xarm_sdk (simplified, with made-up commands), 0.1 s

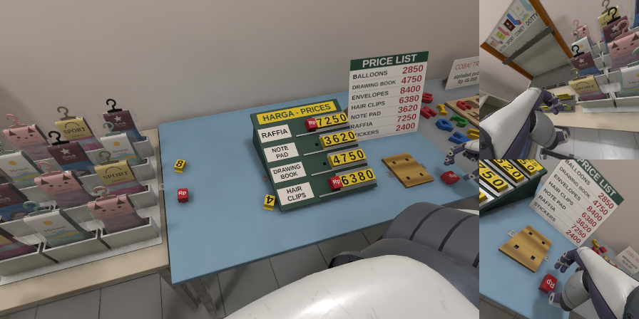R 162 -851 65, 1 0 -100, 97 -26 1, 45, tips 15 16 124, 24 76 125, 6 77 125, -10 41 66, -22 39 59. L 470 390 207, 0 1 -100, -97 -25 0, 37, tips 15 -20 124, 24 -73 125, 6 -73 125, -10 -41 66, -21 -39 59. Base. Head -31 49. Camera 117 -40 637, 56 -33 -76, -51 -86 0
right.set_servo_cartesian([162.4, -851.5, 64.6, 179.6, -0.1, 75.1])
right.set_gripper_position(402)
right.move_thumb(14.7, 16.2, 124.0)
right.move_index(24.2, 76.4, 125.4)
right.move_middle(6.1, 76.6, 125.1)
right.move_ring(-10.3, 40.6, 65.6)
right.move_little(-21.7, 39.5, 59.5)
left.set_servo_cartesian([469.9, 389.9, 206.6, -179.9, 0.3, -75.3])
left.set_gripper_position(330)
left.move_thumb(14.7, -20.4, 124.2)
left.move_index(23.7, -72.7, 125.0)
left.move_middle(6.2, -72.8, 125.2)
left.move_ring(-9.9, -40.5, 65.9)
left.move_little(-21.1, -39.3, 59.2)
base.move(0.0, 0.0, 0.0)
head.move(-30.6, 49.4)

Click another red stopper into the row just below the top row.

right.set_servo_cartesian([162.2, -851.8, 62.3, 179.9, 0.0, 74.9])
right.move_thumb(14.9, 15.6, 123.9)
right.move_index(24.2, 76.5, 125.4)
right.move_middle(6.1, 76.7, 125.0)
right.move_little(-21.0, 39.5, 59.0)
left.set_servo_cartesian([469.8, 390.0, 206.5, -179.9, 0.3, -75.3])
left.set_gripper_position(332)
left.move_thumb(14.9, -20.9, 124.2)
left.move_index(23.7, -72.4, 125.0)
left.move_middle(6.2, -72.5, 125.2)
left.move_ring(-10.0, -40.4, 65.1)
left.move_little(-21.2, -39.4, 58.4)
base.move(0.0, -0.2, 0.0)
head.move(-30.5, 49.4)
